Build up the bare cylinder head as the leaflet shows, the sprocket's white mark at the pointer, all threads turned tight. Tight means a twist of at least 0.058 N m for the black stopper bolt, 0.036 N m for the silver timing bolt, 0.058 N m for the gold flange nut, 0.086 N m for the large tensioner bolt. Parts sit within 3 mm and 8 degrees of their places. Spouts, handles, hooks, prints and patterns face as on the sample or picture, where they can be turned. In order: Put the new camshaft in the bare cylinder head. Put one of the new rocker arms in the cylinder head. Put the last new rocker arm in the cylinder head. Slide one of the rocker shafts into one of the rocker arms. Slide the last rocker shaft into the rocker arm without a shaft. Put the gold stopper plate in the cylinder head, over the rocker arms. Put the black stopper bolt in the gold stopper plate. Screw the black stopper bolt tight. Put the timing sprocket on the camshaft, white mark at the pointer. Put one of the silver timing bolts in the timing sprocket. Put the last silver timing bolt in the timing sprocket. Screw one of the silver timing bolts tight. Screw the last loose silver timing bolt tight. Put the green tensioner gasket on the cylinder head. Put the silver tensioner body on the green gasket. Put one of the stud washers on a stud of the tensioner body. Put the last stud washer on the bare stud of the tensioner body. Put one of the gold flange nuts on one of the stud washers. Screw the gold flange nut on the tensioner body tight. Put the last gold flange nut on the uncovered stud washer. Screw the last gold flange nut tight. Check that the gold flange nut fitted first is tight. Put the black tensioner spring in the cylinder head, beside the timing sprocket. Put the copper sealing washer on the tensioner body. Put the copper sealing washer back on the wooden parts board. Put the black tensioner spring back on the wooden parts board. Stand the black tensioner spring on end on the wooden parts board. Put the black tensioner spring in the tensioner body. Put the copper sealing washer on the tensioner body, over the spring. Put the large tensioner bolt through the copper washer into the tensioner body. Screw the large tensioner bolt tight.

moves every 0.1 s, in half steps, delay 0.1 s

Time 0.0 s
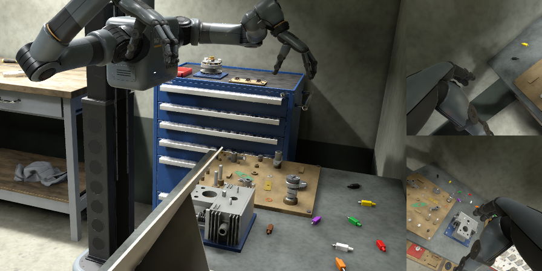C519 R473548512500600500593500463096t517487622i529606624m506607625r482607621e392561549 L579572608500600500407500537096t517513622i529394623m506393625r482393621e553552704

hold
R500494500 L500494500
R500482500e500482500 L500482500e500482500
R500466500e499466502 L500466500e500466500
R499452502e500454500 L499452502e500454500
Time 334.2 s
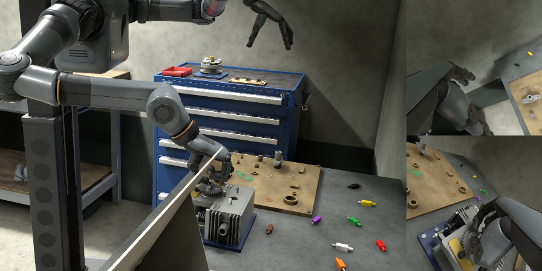C519 R513615480505600503599495514003t517532607i525560609m506543573r487540565e399558489 L555548595500600500400500509096t517513622i529394623m506393625r482393621e502529680

Rr500500501
R497502500500486500500t500505500i500496500m500501501
R499504502500452500500i500495500
R502502501500428500500t500505500
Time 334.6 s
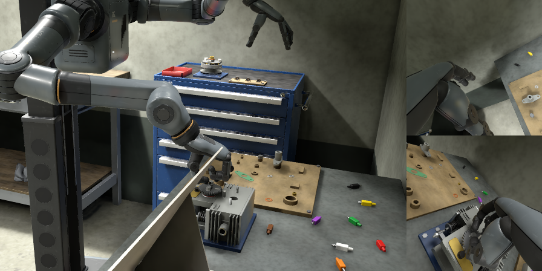C519 R512616481505600503598495519001t517533608i525559609m506544574r487540566e400558489 L555548596500600500400500509096t517513622i529394623m506393625r482393621e502529680

R503500500500448500500t500500499i500499499
R502500501t501503498i500497497m500500498r500500499
Rt501506496i499494496m500500497r500500497
R499500502500508500500t501507497m500500497
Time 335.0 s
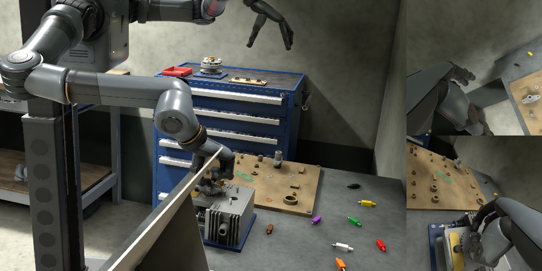C519 R513616481503600504586495551000t517535607i525557609m506544575r487540566e407558487 L555548595500600500400500509096t517513622i529394623m506393625r482393621e502529680

R498500499500538500500i499493497m500500497r500500497
R498502499500570500500m500500497r500500497e451494507
R497502500500582500500m500500497r500500497
R497502500500584500500m500500497r500500497e463536525
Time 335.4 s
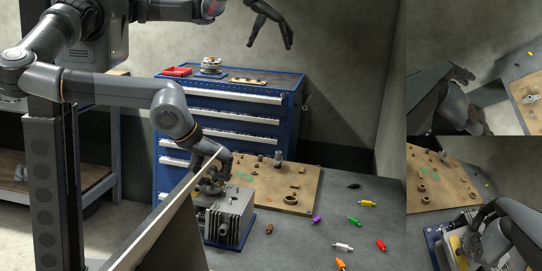C519 R512616481504600503596495526000t517536607i525557609m506544570r487540562e401557488 L555548596500600500400500509096t517513622i529394623m506393625r482393621e502529680

R497502500501586498500
R498502499501594498500t502507497m500500497r500501497
R498502499500604500500
R497502500497608500500m500500497
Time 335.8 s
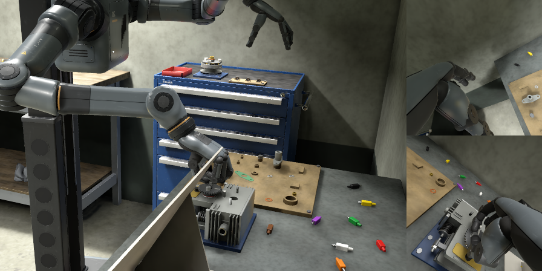C519 R512616480505600501593495463000t517536607i525557609m506544567r487541559e396568495 L555548595500600500400500509096t517513622i529394623m506393625r482393621e502529680

R497502500497608500500m500500497r500501499
R498502499500608500500
R498500499500598500500t501505498i500495497m500500499e589546536
R497500500499558502500t500502499i500499499m500500501
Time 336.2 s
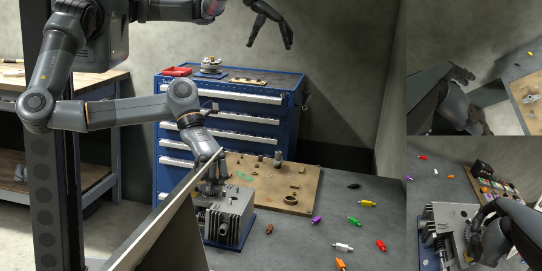C519 R511616481504600497540495408000t518536607i525556609m506544563r487542557e409585505 L555548596500600500400500509096t517513622i529394623m506393625r482393621e502529680

R498498499499520502500t500499500i500501500r500499501
Rt500498500i500502500
R498498499500490500500t500498500i500503500
R501498498500450500500t500498500
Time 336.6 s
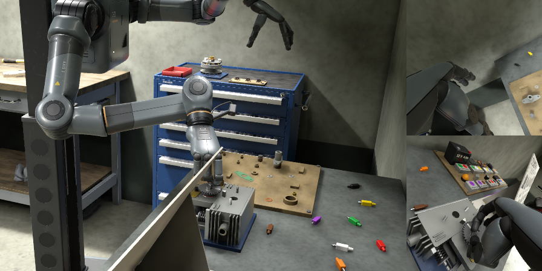C519 R511616481503600495515495401000t517534607i525557609m506544564r487541558e417587508 L555548595500600500400500509096t517513622i529394623m506393625r482393621e502529680

R501500498500412500500
R500500500500396500500e411440457
R500498500501394498500
R502498501501392498500i500501500m500500503r500500501
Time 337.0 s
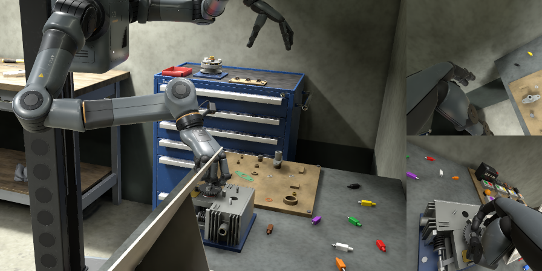C519 R511616480504600497563495422003t517533607i525560609m506544564r487541558e403580502 L555548595500600500400500509096t517513622i529394623m506393625r482393621e503529680

R503498502500394497500m500500506r500499505
R504498501500402497500m500500506r500499506
R503498500501410498500t500501500i500499500m500500508r500500507
R503498500501414498500t500505500i499495500e536440467
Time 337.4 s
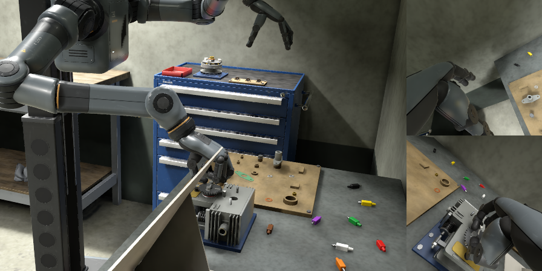C519 R512616481505600501599496487004t517532607i525561609m506544570r487540562e396561491 L555548595500600500400500509096t517513622i529394623m506393625r482393621e503529680

R503498500501416498500m500500503
R503498502501424498500t500504500i500501500r500500501
R503498502503456500500t500500499i500498498
Rt501503498i500495497m500500498r500500498
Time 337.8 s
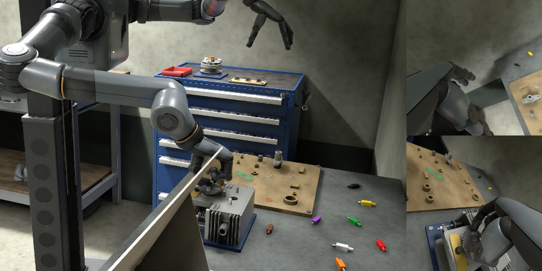C519 R512616481504600504589495545000t517535608i525558610m506544575r487541566e405554486 L555548596500600500400500509096t517513622i529394623m506393625r482393621e502529680

R500500503500500500500t501506496i499492496m500500497r500500497
R499500502t501505498i500495498m500500497r500500497
Rt501502499i500497499m500500497r500500497
R501500498500512500500i500498499m500500497r500500497
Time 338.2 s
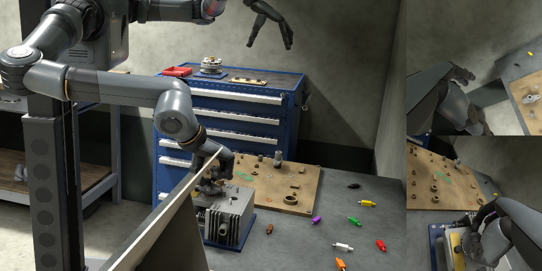C519 R512616481504600504586494551000t517535607i525557608m506544572r487541564e407555486 L555548596500600500400500509096t517513622i529394623m506393625r482393621e502529680

R500502497499542502500m500500497r500500497
R497502498499568502500m500500497r500500497
R496500502500578500500t500503499i500497499m500500497r500501498e454498509
R498500503501580498500i500496498m500500497r500501498
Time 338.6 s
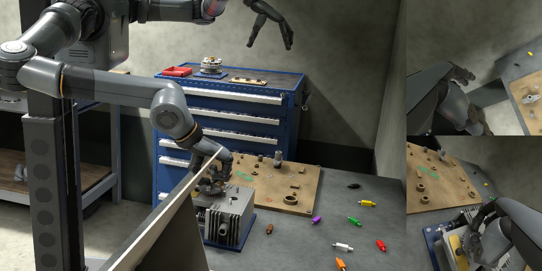C519 R512616480504600503597496526000t518535607i525557608m506544568r487541560e402552486 L555548596500600500400500509096t517513622i529394623m506393625r482393621e502529680

R499502502501584498500t501504498i500495497m500500497r500501498
R499502502501592498500t501505498i500494497r500501498
R497500500498602499500t501506498i499494497m500501498
R497500500498606499500r500501499
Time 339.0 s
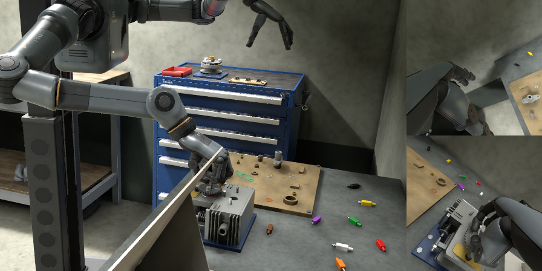C519 R512616480505600501593496464000t517535607i525557608m506544565r487542558e396564492 L555548595500600500400500509096t517513622i529394623m506393625r482393621e502529680

R498502499500606500500t501507498i499492496
R498502499500608500500
R497500500499600502500t501505498i500494497
R497500500499562502500t500502499i500498499
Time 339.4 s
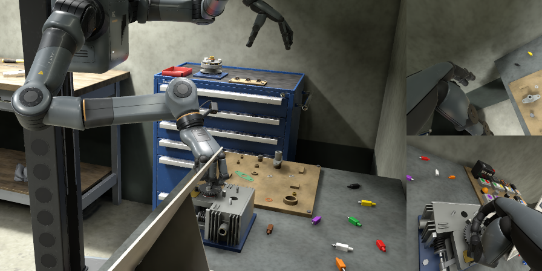C519 R511616481505600497541495409000t517535607i525556609m506545564r486543557e408581502 L555548596500600500400500509096t517513622i529394623m506393625r482393621e502529680

R500500500499522502500t500500499i500501500
R498498499t500499500i500502500
R498498499500492500500t500498500i500503500
R500498500500454500500i500503500e456474476
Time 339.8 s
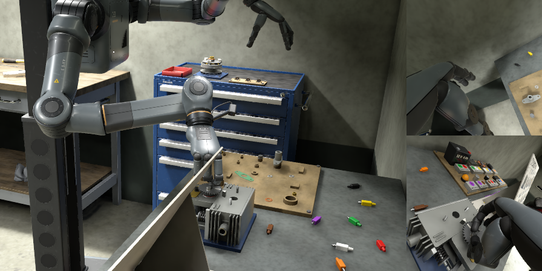C519 R511616481503600495515495401000t517535607i525557609m506545564r486543557e416586506 L555548596500600500400500509096t517513622i529394623m506393625r482393621e502529680

R503500500500416503500t500498500
R500500500500398500500
R500500500501392498500e424426459
R500498500501390498500m500500501r500500501
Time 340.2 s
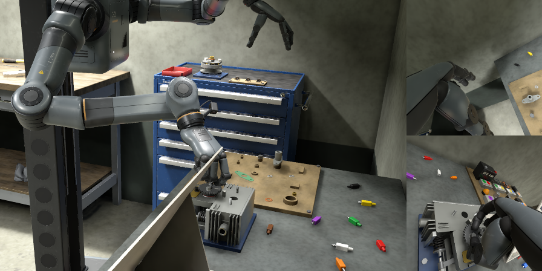C519 R512616480504600497560495420004t517532607i525560609m506545564r486543557e404578500 L555548595500600500400500509096t517513622i529394623m506393625r482393621e503529680

R503496502501394498500m500499505r500499504
R504498501501406498500m500500506r500499505
R504498501501414498500m500500506r500499505
R503496500500432497500m500500505r500499505
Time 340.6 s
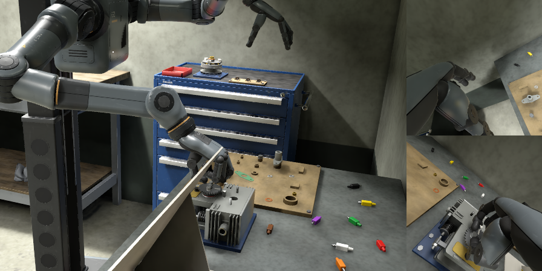C519 R512616481504600501599496484004t517532607i525560609m506545568r487542560e397558489 L555548595500600500400500509096t517513622i529394623m506393625r482393621e502529680

R503496500500462497500m500499505r500499504
Rr500499503
Rr500499502
hold
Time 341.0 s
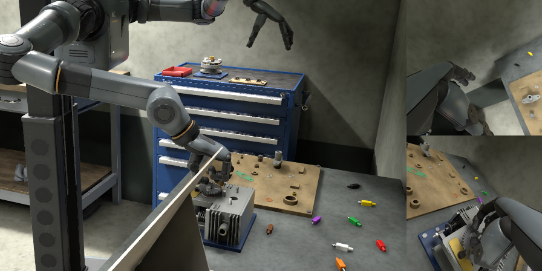C519 R512616481505600503599495516003t517532607i525560609m506544574r487541565e400549486 L555548595500600500400500509096t517513622i529394623m506393625r482393621e502529680

R500500500502492501500
R500500500502472501500
R501500498500454500500t501504500i500495500
R501502498500446500500t501505500
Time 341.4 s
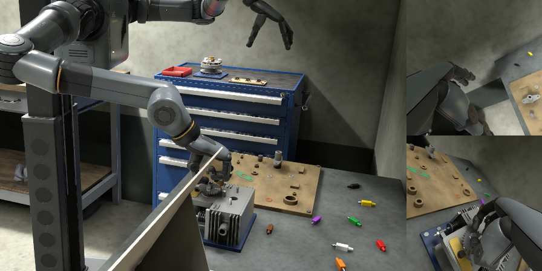C519 R512616481504600504597495525003t517532607i525560609m506544574r487540567e402549485 L555548596500600500400500509096t517513622i529394623m506393625r482393621e502529680

R502502501500454500500i499495500
R500502503500476500500t500499500i500499499
R499502502t501502498i500496497m500500499r500500499
Rt501505497i500494496m500500497r500500497
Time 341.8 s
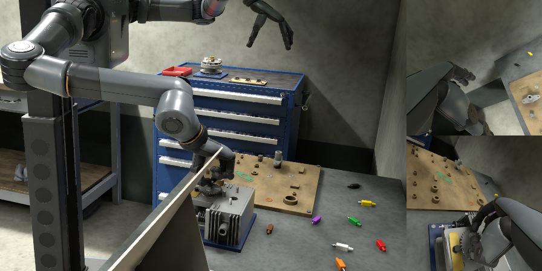C519 R513616481503600505585495553000t517535608i525556610m506544574r487540567e408552485 L555548595500600500400500509096t517513622i529394623m506393625r482393621e502529680

R498502499500514500500t501506498
R498502496499544502500i500493497m500500497r500500497
R497502498499568502500t501507498m500500497r500500497
R497502500500576500500t501507497i499493496m500500497r500500497e453504511
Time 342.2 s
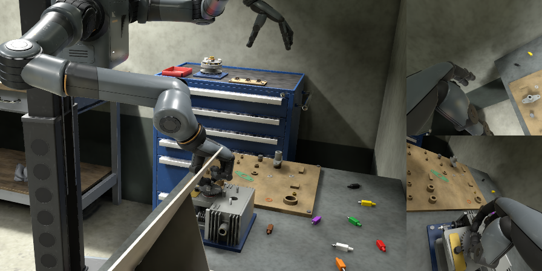C519 R513616481503600504591496540000t517535607i525556609m506544571r487540563e405550485 L555548596500600500400500509096t517513622i529394623m506393625r482393621e502529680

R497502500501576498500m500500497r500500497e457548523
R497502500501576498500m500500497r500500497
R497502500498586499500m500500497
R497502500498600499500
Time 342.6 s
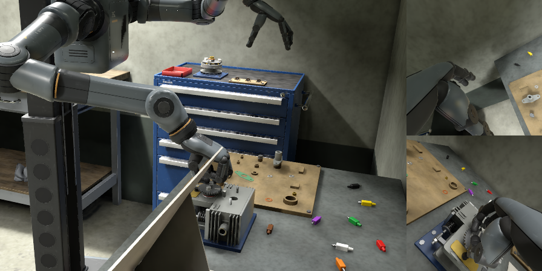C519 R512616480504600502599496486000t517535607i525556609m506544567r487540559e397556489 L555548596500600500400500509096t517513622i529394623m506393625r482393621e502529680

R497502500498608499500m500500497r500501499
R498502499498608499500
R498502499498608499500
R498500499500604500500t501505498m500501499r500501499
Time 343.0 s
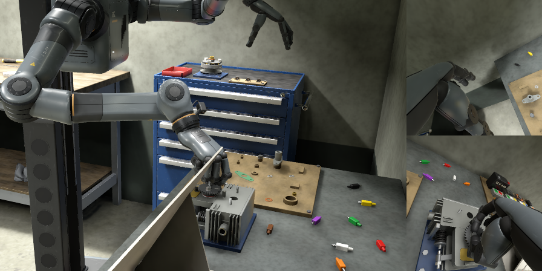C519 R511616480505600498563495422000t517535607i525556609m506544564r487541558e403576498 L555548596500600500400500509096t517513622i529394623m506393625r482393621e502529680

R498500499500572500500t500502499i500497498m500501500
R498498499t499500500i500501500m500500501r500499500
Rt500499500i500502500r500499501
R498496499499496502500t500498500i500503500e499492492
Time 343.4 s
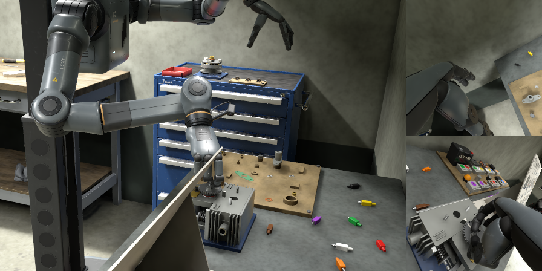C519 R511616481503600496517496402000t517535607i525556609m506545564r487541557e415585505 L556549596500600500400500509096t517513622i529394623m506393625r482393621e502529680

R501498498499464502500t500498500i500503500e466474479
R503500500500422500500
R501500498501400498500i500502500m500499502r500500501
R500498500501394498500t501500500
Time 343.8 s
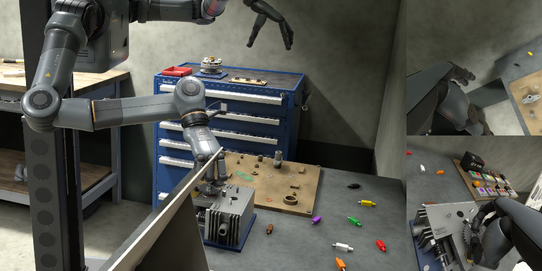C519 R511616480503600497543496410003t517533607i525559609m506544564r487541558e408580501 L555548596500600500400500509096t517513622i529394623m506393625r482393621e502529680

R500498500500392497500m500500501e443414455
R503498502500392497500m500500503r500500503
R504498501501402498500m500500505r500499505
R503496500501416498500t500500501m500500506r500499506e519404459
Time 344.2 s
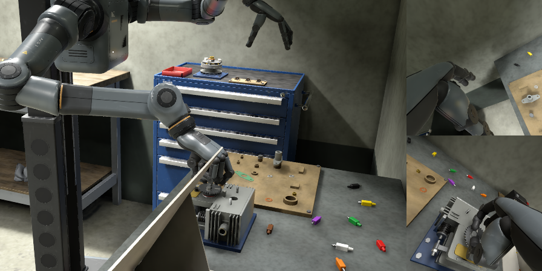C519 R511616480504600500594496467003t517532607i525561609m506544567r487541560e396562491 L555548595500600500400500509096t517513622i529394623m506393625r482393621e503529680

R503496500501422498500t500502501i500497500m500500506r500500505e532432471
R503498500501422498500t500504500i500495500
R503498500501422498500t500504500
R503498502501434498500t500499500i500499500
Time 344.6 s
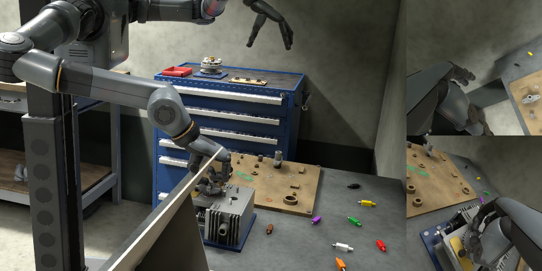C519 R512616481503600503597496526000t517534608i525558609m506543574r487540566e402548485 L555548596500600500400500509096t517513622i529394623m506393625r482393621e502529680

R503500502501466498500t500501499i500498498
Rt501505497i500495497m500500497r500500497
Rt501506497i500495497
Rt501503499i500497499m500500497r500500497
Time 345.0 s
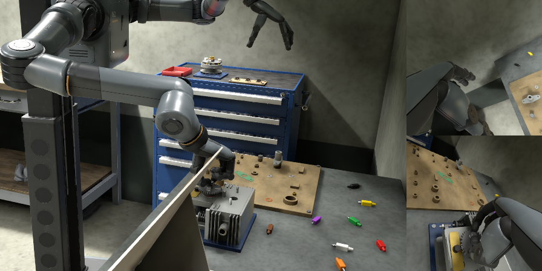C519 R513616481504600505585495553000t517535607i525557608m506543574r487540566e408551485 L555548595500600500400500509096t517513622i529394623m506393625r482393621e502529680

R500500500500502500500t501502499i500498499m500500497r500500497
R498500499499518502500m500500497r500500497
R497500498499548502500t500502499m500500497r500500497
R496502499500568500500t500503499i500497499m500500497r500501498e458472500
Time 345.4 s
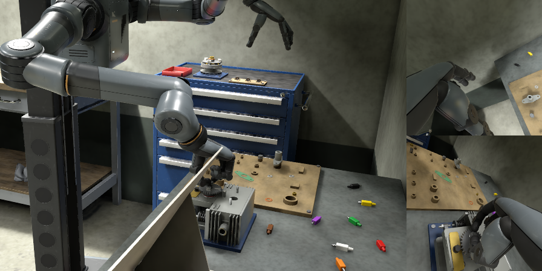C519 R513616481503600504588495548000t518535607i525557609m506543569r487540562e407550485 L555548595500600500400500509096t517513622i529394623m506393625r482393621e502529680

R496502502501574498500i500496498r500501498e456508510
R498502503501574498500t501504499m500501498r500501498e461546521
R499502502501576498500t501505498i499494497m500501498r500501498
R499500502500588500500t501506498m500501498r500501498
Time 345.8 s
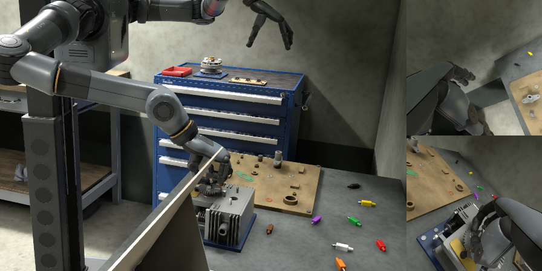C519 R512616480505600502600496498000t517535607i525557609m506544566r487541559e398551487 L555548596500600500400500509096t517513622i529394623m506393625r482393621e502529680

R497500500500600500500i499493496m500501498
R498500499498606499500t502507497
R500500500497606500500i500492496
R500500500499608502500
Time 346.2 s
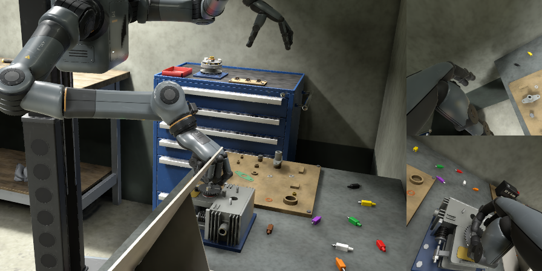C519 R511616480506600499575495435000t517535607i525557609m506545564r486542557e399571496 L555548596500600500400500509096t517513622i529394623m506393625r482393621e502529680

R499500502500602500500t501506498i500494497
R499500502499568502500t500503499i500498499
R500498500t500500499i500501500
Rt500499500i500502500
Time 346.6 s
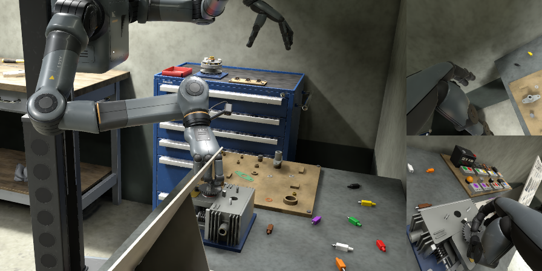C519 R511616481504600496519495402000t517535607i525556609m506545564r486542557e414583503 L555548596500600500400500509096t517513622i529394623m506393625r482393621e502529680

R498498499500494500500t500498500i500503500
R500498500500460500500e460474477
R501500498500420500500
R501500498500398500500
